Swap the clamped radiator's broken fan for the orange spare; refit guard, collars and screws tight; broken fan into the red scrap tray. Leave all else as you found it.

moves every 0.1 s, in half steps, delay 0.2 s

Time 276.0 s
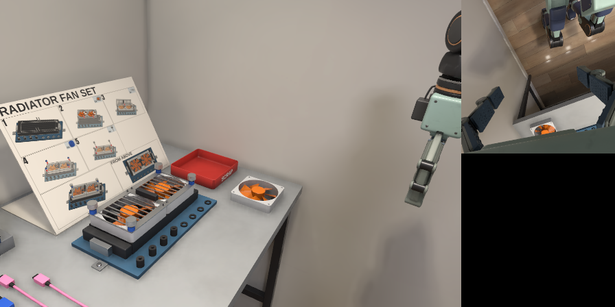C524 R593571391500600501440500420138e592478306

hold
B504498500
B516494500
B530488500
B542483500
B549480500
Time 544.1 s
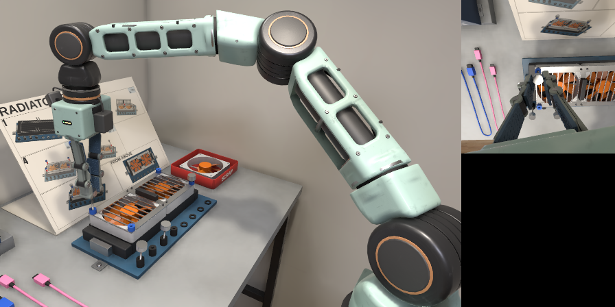C524 R433592405499600501523499597019e521516398

R500500500
hold
R500502500
R500512500
R500524500
R500526500500506500500
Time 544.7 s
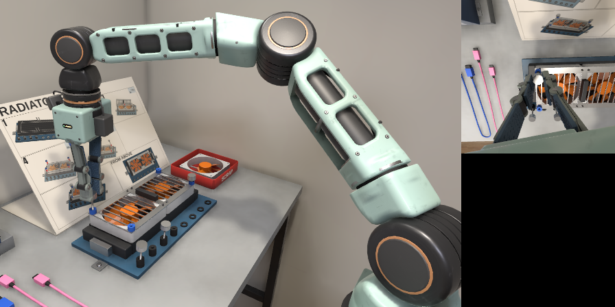C524 R433593405499600501523499597019e521516398

R500520500500516500500
R500512500500538500500
R500504500500562500500
R500500500500584500500
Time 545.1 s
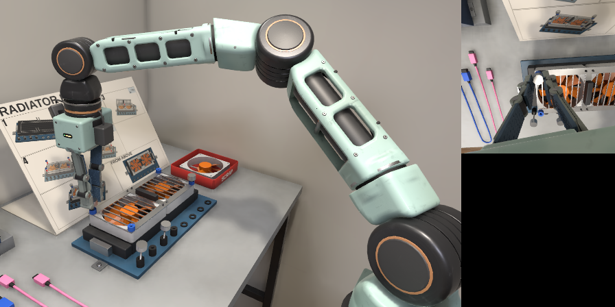C524 R433598405499600501529499596019e520517399

R500500500500600500500e496488484
R500500500500608500500
R500500500498610501500
R500500500498610501500
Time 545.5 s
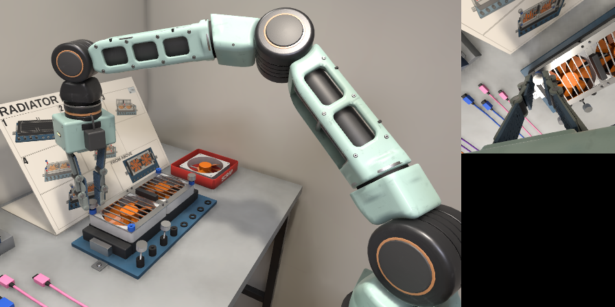C524 R433598405499600501578500562019e520514396

R500500500500608500500
R500500500500610500500
R500500500500610500500
R500500500500610500500
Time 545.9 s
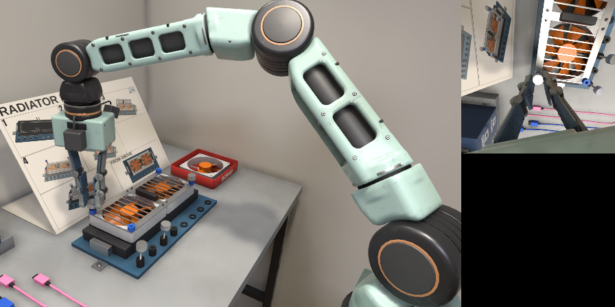C524 R433598405499600501599501483019e518511391

R500500500500608500500e495490481
R500500500500608500500
R500500500500608500500
R500500500500610500500
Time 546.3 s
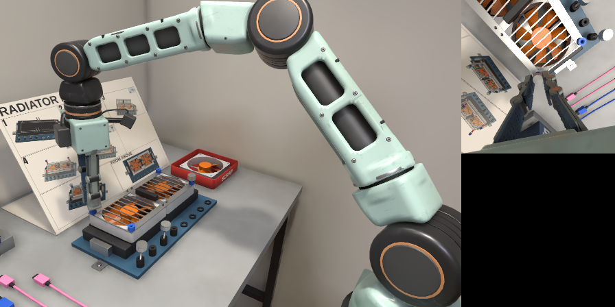C524 R433598405499600501553501415019e517508386

R502500499500610500500
R502500499500610500500
R500500500500610500500
R500500500500610500500
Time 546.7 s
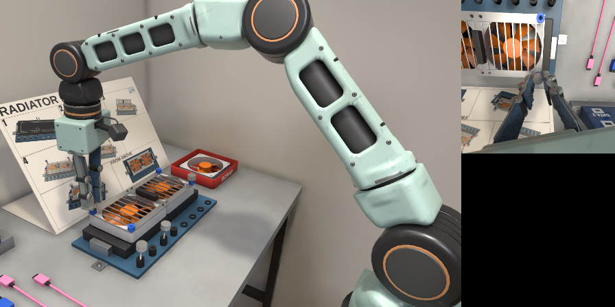C524 R433598405499600501474501404019e515506380

R500500500498610501500e494496485
R500500500498608501500
R500500500498610501500
R500500500501610502500
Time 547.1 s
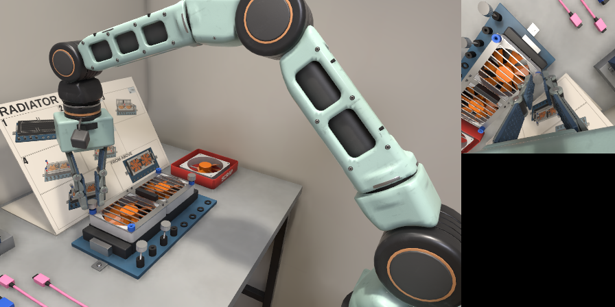C524 R433598405500600501411500455019e512505375

R500500500501610502500
R500500500501610502500
R500500500501610502500
R500500500500610500500
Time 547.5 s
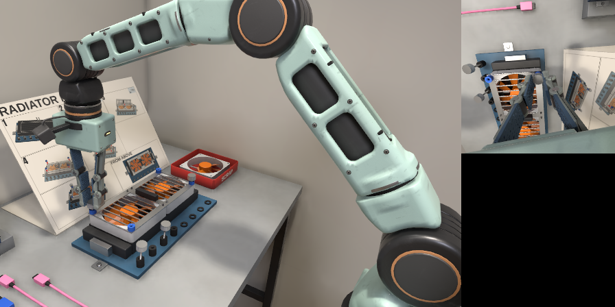C524 R433598405499600500407499537019e510504371

R500500500500610500500
R500500500500608500500e492502484
R500500500500604500500
R500500500500586500500
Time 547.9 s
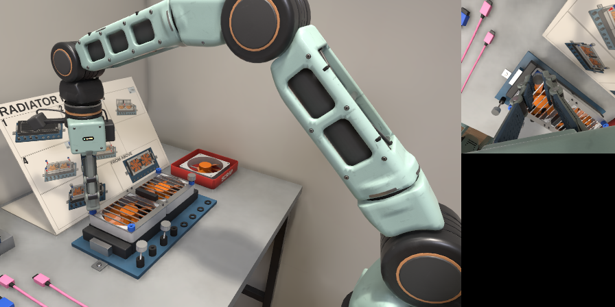C524 R433598405499600501465499594019e508504365

R500500500500566500500
R500500500500536500500
R500500500500512500500
hold
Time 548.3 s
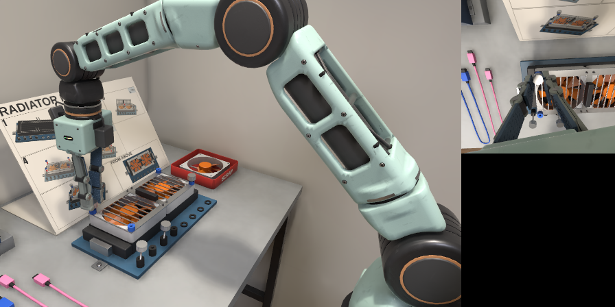C524 R433598405499600501530499595019e506504362

hold
R500500500500492500510
R500500500500478500500
R500500500500442500500
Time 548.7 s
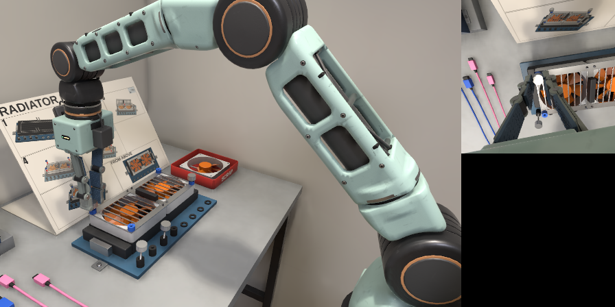C524 R433598405499600501535499594019e506504362

R500500500500406500500
R500500500500390500500
R498500501500390500500
R498500501500388500500
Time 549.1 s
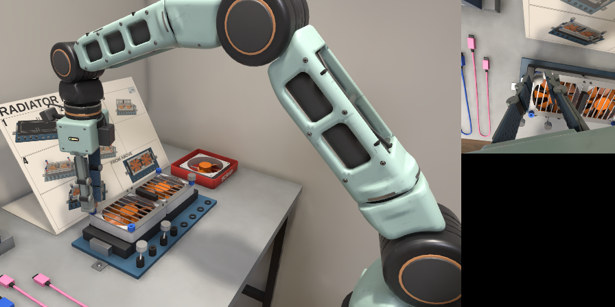C524 R433598405499600501493499600029e507504364

R501500502500388500500
R502500499500388500500
R502500499500388500500e512500527
R500500500500390500500
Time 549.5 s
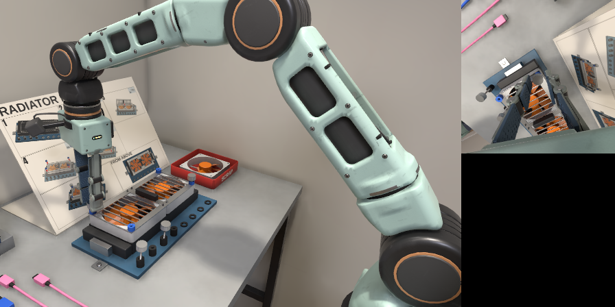C524 R433598405499600501421499561029e509504369

R501500502500388500500
R500500500500388500500
R500500500502388499500
R500500500502388499500
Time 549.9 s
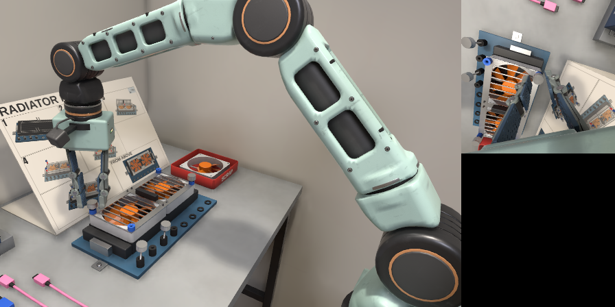C524 R433598405499600501402499480029e512504374

R500502500500386500500
R500502500500388500500
R500500500500388500500e509510531
R500498500500388500500
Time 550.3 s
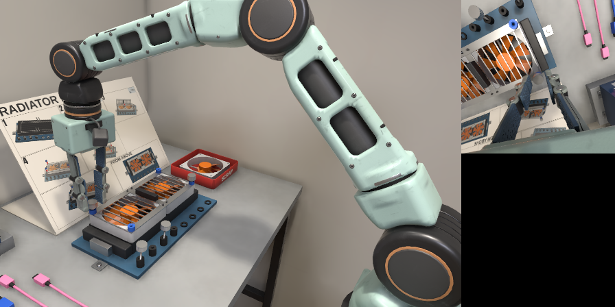C524 R433598405499600501451500413029e514505379

R501500502500388500500
R500502500500388500500
R500500500502388499500
R500500500502390499500
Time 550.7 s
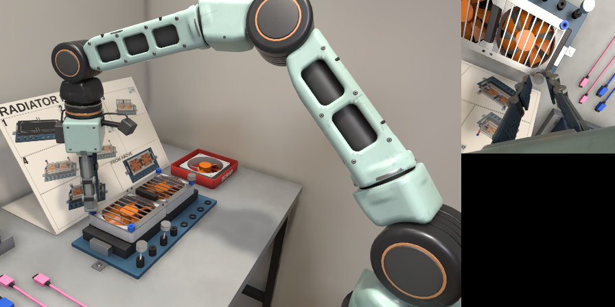C524 R433598405499600501534501406029e516507385

R499500498500388500500
R500500500500388500500
R501500502500388500500e507520529
R500500500500390500500
